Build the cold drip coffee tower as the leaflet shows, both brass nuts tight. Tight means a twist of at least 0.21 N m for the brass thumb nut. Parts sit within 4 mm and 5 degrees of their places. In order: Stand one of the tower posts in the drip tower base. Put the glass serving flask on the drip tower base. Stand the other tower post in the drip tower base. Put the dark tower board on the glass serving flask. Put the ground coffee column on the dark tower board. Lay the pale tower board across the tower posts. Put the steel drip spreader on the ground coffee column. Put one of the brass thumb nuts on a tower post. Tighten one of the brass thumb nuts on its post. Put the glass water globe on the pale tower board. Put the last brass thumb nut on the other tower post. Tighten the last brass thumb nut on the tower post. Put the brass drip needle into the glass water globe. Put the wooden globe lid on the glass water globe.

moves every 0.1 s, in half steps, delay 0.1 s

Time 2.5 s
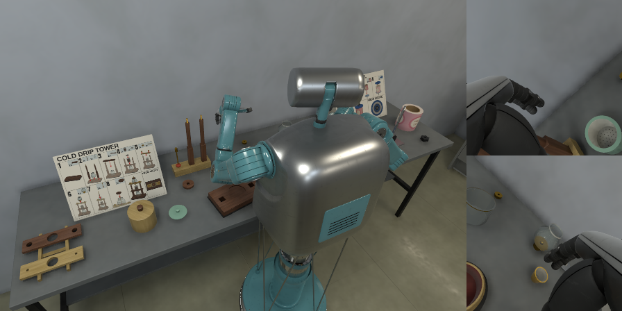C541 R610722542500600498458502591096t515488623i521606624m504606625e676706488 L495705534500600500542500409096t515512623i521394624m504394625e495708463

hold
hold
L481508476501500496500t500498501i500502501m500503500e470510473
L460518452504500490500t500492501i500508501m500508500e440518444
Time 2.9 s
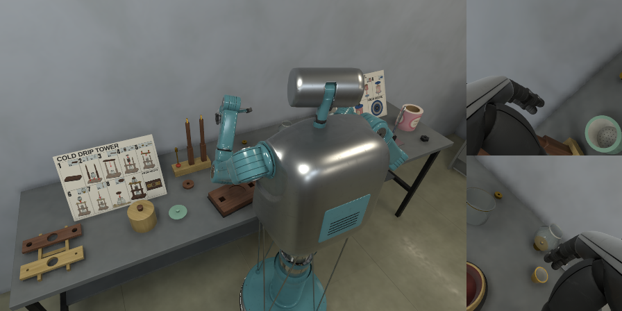C541 R610722542501600498458502591096t515488623i521606624m504606625e676706488 L494705534500600500542500409096t515512623i521394624m504394625e495708462

L440526430506500486500t500489501i500511501m500512500e433526417
L434528421507500484500t500487500i500513500m500512500e450532406
L433530417507500484500t500488500i500511500m500512500
L430532417507500484500t500488500i500511500m500512500
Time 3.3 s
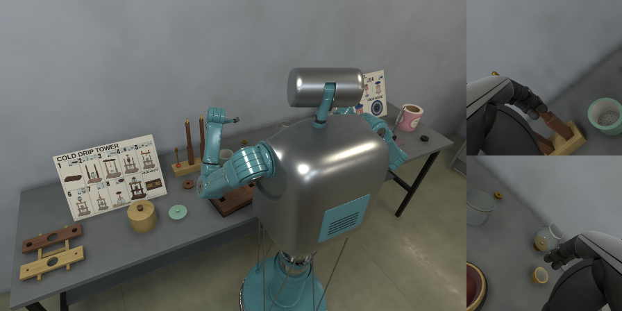C541 R610722542500600498458502591096t515488623i521606624m504606625e676706488 L481711517511599505542500409072t516496624i521411625m504409625e482715442

L425532420507500482500t500493500i500511500m500512500
L419532428508500480500t500494500i500504500m500505500
L409532455510500479500t500496500i500504500m500504500
L402530485510498476500t500496500
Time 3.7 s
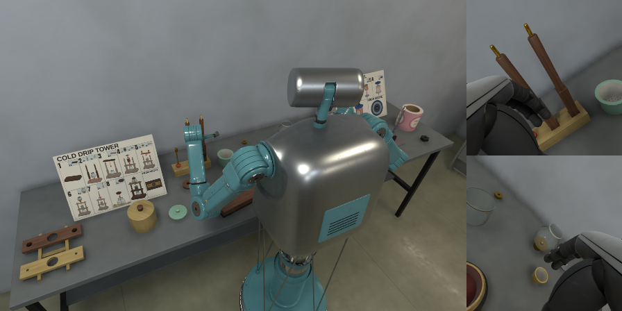C541 R610722542500600498458502591096t515488623i521606624m504606625e676706488 L464717503525596512541500409054t515488624i521419626m504419625e479719424

L407524526510498476500t500498500m500501500
L418514563511500477500t500491499i500507499m500504499
L433506585510500482500t500498500i500502500m500501500
L443504595507498484500i500499500
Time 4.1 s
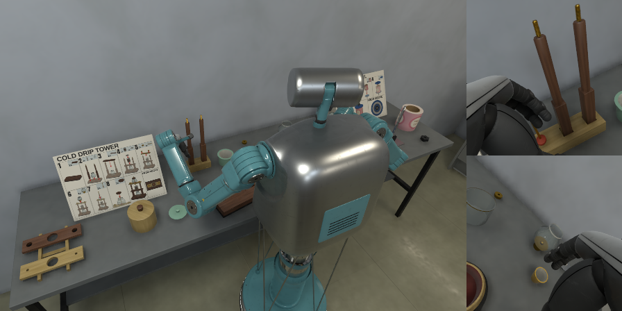C541 R609722542501600498458502591096t515488623i521606624m504606625e676706488 L449721511540590518542500409044t516482624i521425625m504422625e475715428

L452510596507498487500t500503500
L464516591506498489500
L486526568504500493500t500501500
L504530541503500497500
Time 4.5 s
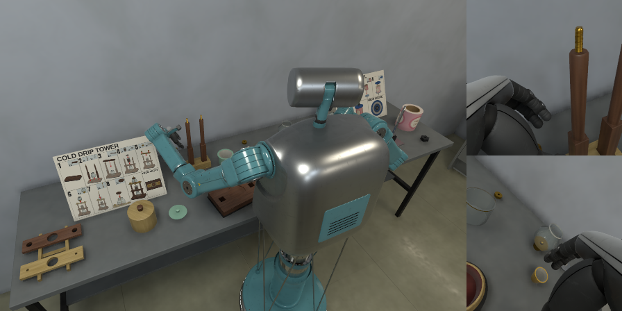C541 R609722542501600498458502591096t515488623i521606624m504606625e676706488 L440724531550584522542499409048t515484624i521422625m504422625e470704446

L510522518
hold
hold
hold
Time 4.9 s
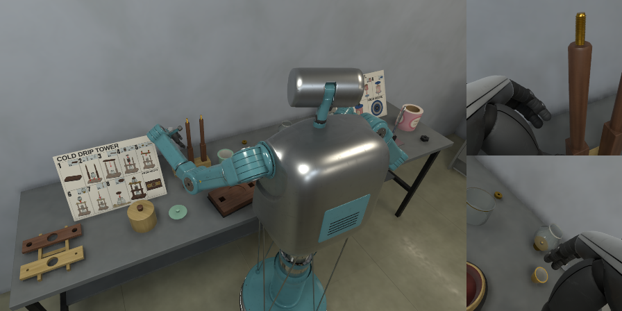C541 R610722542501600498458502591096t515488623i521606624m504606625e676706488 L441726534550584523542500409048t515485624i521422625m504422625e471704447

L514524506
L527546513
L533556515
L530550515
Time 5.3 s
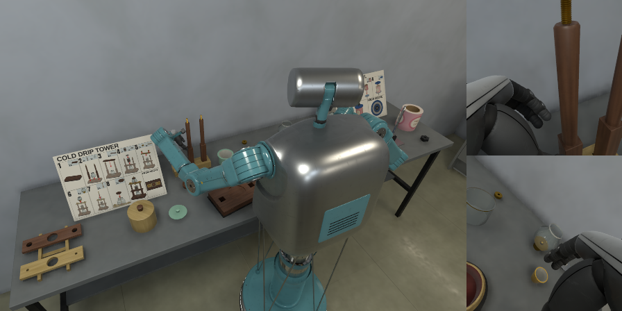C541 R610722542501600498458502591096t515488623i521606624m504606625e676706488 L445732535550584523542500409048t515485624i521422625m504422625e473706447

L526544511501498501500
L521538510
L514524506
hold
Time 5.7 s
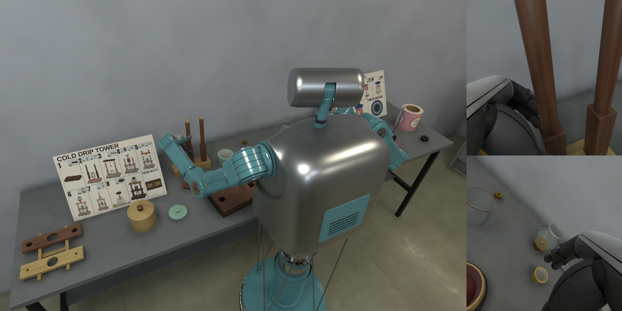C541 R610722542501600498458502591096t515488623i521606624m504606625e676706488 L450741538549584524543500410048t515485624i521422625m504422625e478710447

hold
hold
Lt500495500i500505500m500505500
hold
Lt500495500i500505500m500505500
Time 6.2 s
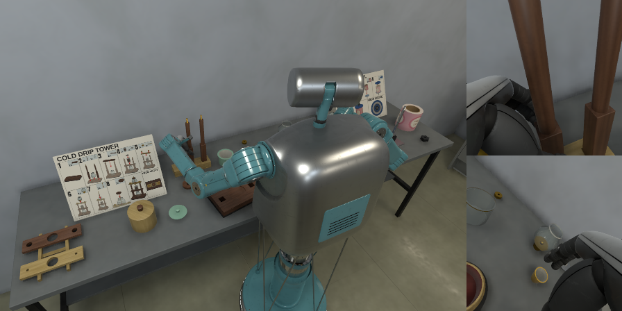C541 R610722542501600498458502591096t515488623i521606624m504606625e676706488 L450742538549584524543501410041t515481624i521426625m504426625e478710447

Lt500496500i500505500m500505500
Lt500497500i500505500m500505500
Lt500497500i500505500m500505500
Lt500496500i500505500m500505500
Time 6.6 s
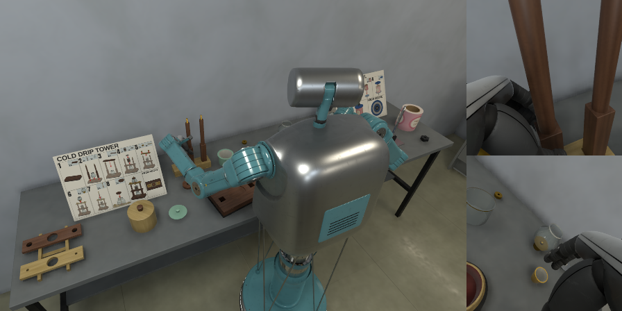C541 R610722542501600498458502591096t515488623i521606624m504606625e676706488 L450742538549584524543500410032t516478624i521431625m504431625e478710447

Li500505500m500505500
Lt499496500i500505500m500505500
Lt499496500i500505500m500505500
Lt500499500i500501500m500501500
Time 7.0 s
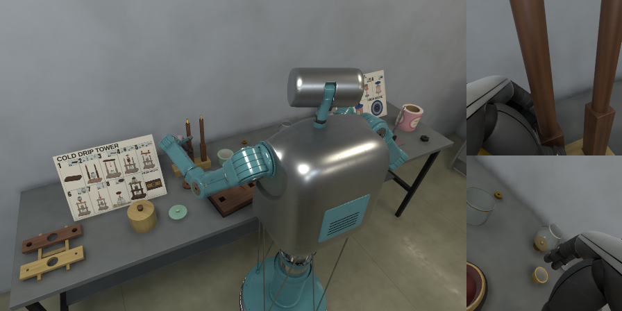C541 R610722542501600498458502591096t515488623i521606624m504606625e676706488 L450742538549584524543501410024t515475625i521437626m504437626e478710447

Lt501493499i500503499m500502499
Lt501487497i500507498m500503498
Lt501483496i500510497m500505498
L500486500t501485496m500505498
L500460500t501484496i499511497m500507498e500494508
L499438501e496490510
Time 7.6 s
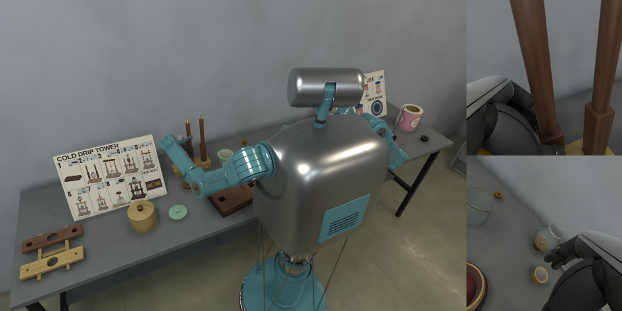C541 R609722542501600498458502591096t515488623i521606624m504606625e676706488 L450740538549584523543500410022t515473624i522437626m504437625e478710448

L500430500500502500500
L507434490500508500500
L518442476500518500500
L527456462499528499500
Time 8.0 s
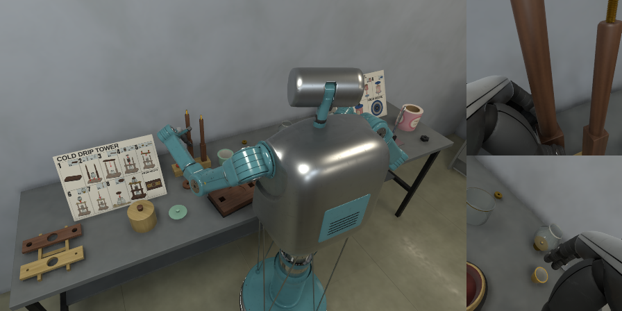C541 R609722542501600498458502591096t515488623i521606624m504606625e676706488 L451726536550584522539501408021t515474625i521438626m504437626e476708448

L532468453499534499500
L536476449500536500500
L538478447500538500500
L539478449499540499500
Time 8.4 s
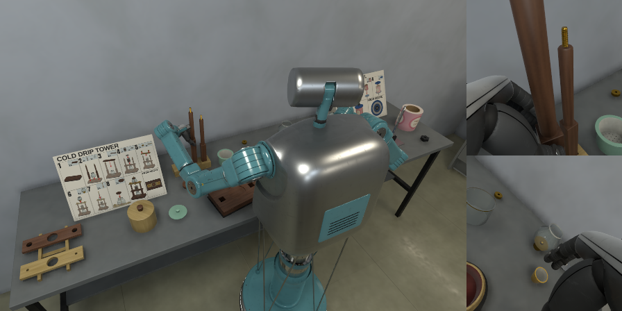C541 R609722542501600498458502591096t515488623i521606624m504606625e676706488 L458720526553584509517500401021t515474625i521438626m504437626e473708444

L539480449499540499500
L539484449499538499500e481496476
L538488447500538497500e470492465
L539492446500538497500e466488458
